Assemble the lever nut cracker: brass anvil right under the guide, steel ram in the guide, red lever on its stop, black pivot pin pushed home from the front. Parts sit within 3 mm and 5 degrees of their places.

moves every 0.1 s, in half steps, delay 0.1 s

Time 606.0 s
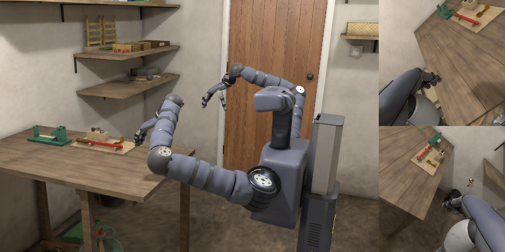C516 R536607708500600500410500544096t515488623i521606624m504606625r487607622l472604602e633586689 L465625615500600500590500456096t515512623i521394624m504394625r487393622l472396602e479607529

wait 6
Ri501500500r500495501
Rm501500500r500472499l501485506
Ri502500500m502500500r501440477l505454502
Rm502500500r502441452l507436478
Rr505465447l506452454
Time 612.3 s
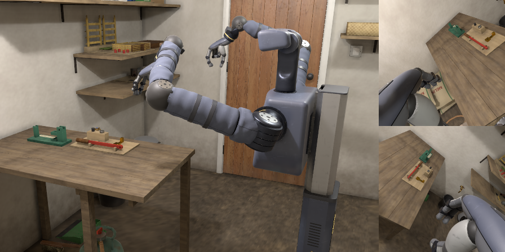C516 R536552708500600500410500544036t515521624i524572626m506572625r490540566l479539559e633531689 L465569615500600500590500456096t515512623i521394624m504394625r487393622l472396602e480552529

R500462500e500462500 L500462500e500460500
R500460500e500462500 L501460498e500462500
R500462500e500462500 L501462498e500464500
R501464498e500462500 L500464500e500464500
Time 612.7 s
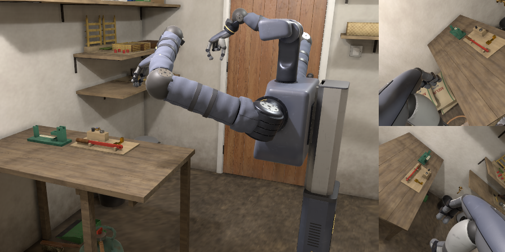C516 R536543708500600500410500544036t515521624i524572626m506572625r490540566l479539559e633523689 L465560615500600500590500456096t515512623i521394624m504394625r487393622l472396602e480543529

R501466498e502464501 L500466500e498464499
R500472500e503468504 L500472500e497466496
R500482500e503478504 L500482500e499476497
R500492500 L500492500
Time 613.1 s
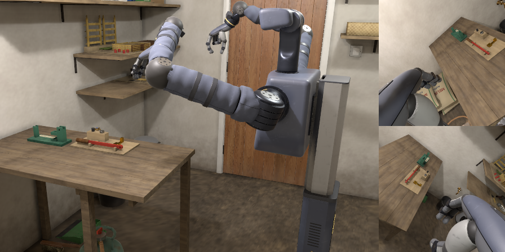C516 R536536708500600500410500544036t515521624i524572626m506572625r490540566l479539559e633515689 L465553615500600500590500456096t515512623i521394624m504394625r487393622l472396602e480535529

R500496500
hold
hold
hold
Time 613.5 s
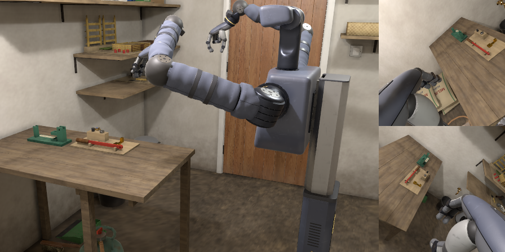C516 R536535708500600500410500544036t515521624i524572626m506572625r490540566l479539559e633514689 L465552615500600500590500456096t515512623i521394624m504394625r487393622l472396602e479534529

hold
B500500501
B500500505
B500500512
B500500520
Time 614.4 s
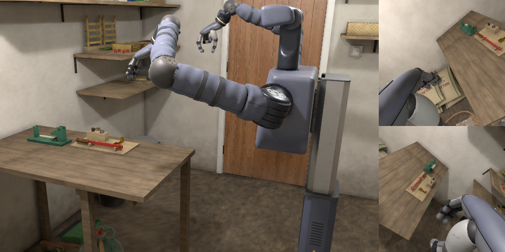C516 R523535701500600500406500535037t515521624i524572626m506572625r490540566l479539559e623514692 L461552601500600500594500465096t515512623i521394624m504394625r487393622l472396602e483534519

R498500499 B500500551
B500500557
B500500562
B500500566
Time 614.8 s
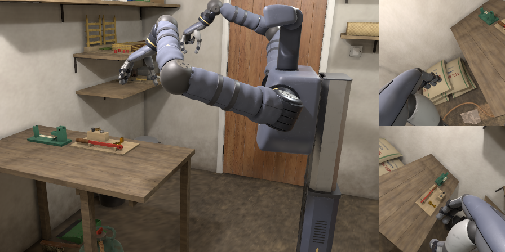C516 R502535687500600500402500519037t515521624i524572626m506572625r490540566l479539559e603513694 L457552578500600500598500481096t515512623i521394624m504394625r487393622l472396602e492534502

L502498496 B500500569
B500500573
R501498498 B500500576
L501500498 B500500579
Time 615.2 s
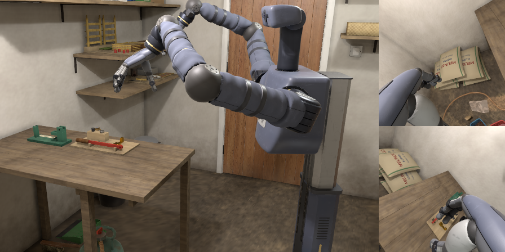C516 R478535663500600500400500497037t515521624i524572626m506572625r490540566l479539559e577513692 L459552547500600500600500503096t515512623i521394624m504394625r487393622l472396602e509534480

B500500581
R501500498 B500500582
R501500498 B500500582
B500500582
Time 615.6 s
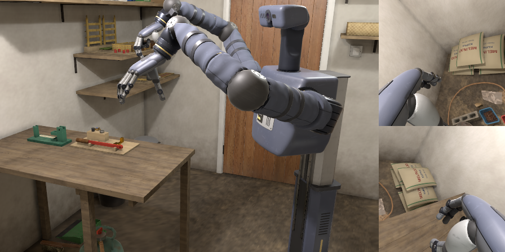C516 R458535630500600500404500472037t515521624i524572626m506572625r490540566l479539559e547513683 L468552513500600500596500528096t515512623i521394624m504394625r487393622l472396602e534534461

B500500582
B500500581
B500500579
B500500576
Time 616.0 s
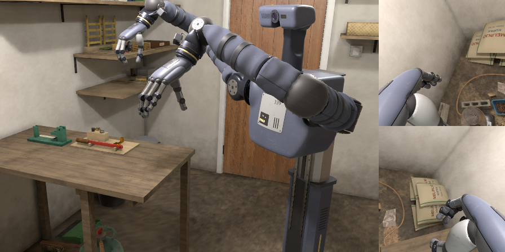C516 R447535593500600500414500449037t515521624i524572626m506572625r490540566l479539559e519513666 L486552482500600500586500551096t515512623i521394624m504394625r487393622l472396602e563534448

B500500573
B500500570
B500500566
B500500561
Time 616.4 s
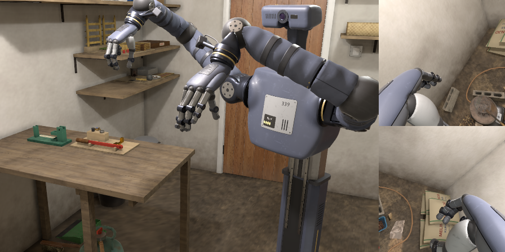C516 R446535559500600500427500431037t515521624i524572626m506572625r490540566l479539559e499513646 L508552459500600500573500569096t515512623i521394624m504394625r487393622l472396602e591534443

R501500503 B500500556
B500500551
L499498502 B500500545
B500500538
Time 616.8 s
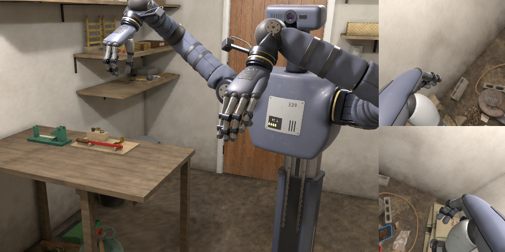C516 R450535533500600500440500420037t515521624i524572626m506572625r490540566l479539559e487513627 L528552446500600500560500580096t515512623i521394624m504394625r487393622l472396602e613534444

L499500502 B500500532
B500500526
R499500502 L499500502 B500500519
R498498504 B500500511
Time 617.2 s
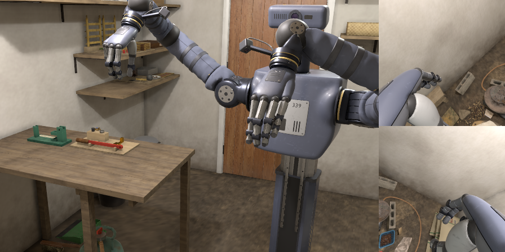C516 R453535520500600500448500415037t515521624i524572626m506572625r490540566l479539559e482513616 L540552440500600500552500585096t515512623i521394624m504394625r487393622l472396602e626534446

L496500503 B500500505
B498500502
B496500503
L502498501 B492500506
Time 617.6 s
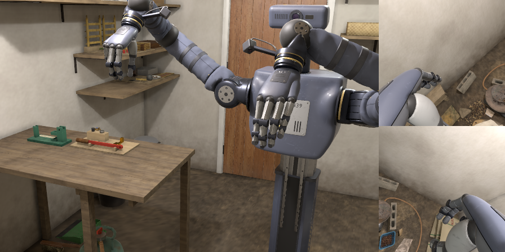C516 R454535518500600500449500414037t515521624i524572626m506572625r490540566l479539559e481513613 L541552439500600500551500586096t515512623i521394624m504394625r487393622l472396602e628534447

B488500509
R505498503 B485500511
B482500514
R501500503 B478500517
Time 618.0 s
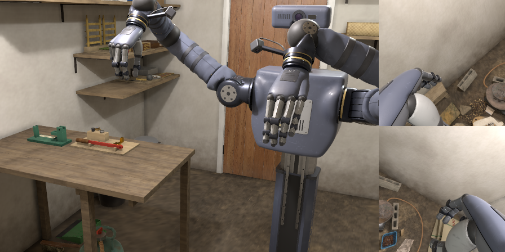C516 R459535519500600500452500412037t515521624i524572626m506572625r490540566l479539559e482514615 L548552443500600500548500587096t515512623i521394624m504394625r487393622l472396602e634534452

B475500519
B472499522
L504498502 B469499525
R504498500 B465499526
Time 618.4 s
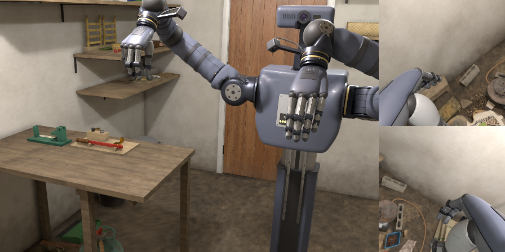C516 R468535520500600500457500409037t515521624i524572626m506572625r490540566l479539559e485514617 L562552450500600500543500590096t515512623i521394624m504394625r487393622l472396602e646534464

B462499527
B459499530
B457499533
B454498536
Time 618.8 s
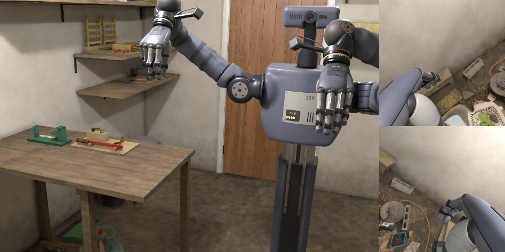C516 R481535524500600500466500406037t515521624i524572626m506572625r490540566l479539559e489513622 L581552462500600500535500594096t515512623i521394624m504394625r487393622l472396602e663534483

L502500501 B451498538
B449498538
R501498503 B446498539
B443498542
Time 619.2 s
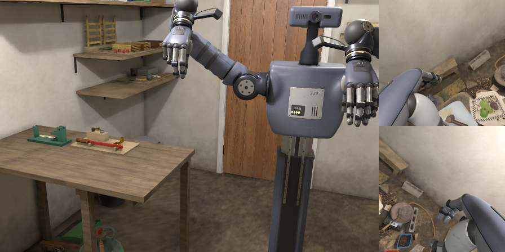C516 R498535530500600500477500403037t515521624i524572626m506572625r490540566l479539559e493513628 L604552481500600500523500597096t515512623i521394624m504394625r487393622l472396602e682534510

B441498544
B440497546
B438497548
B436497548
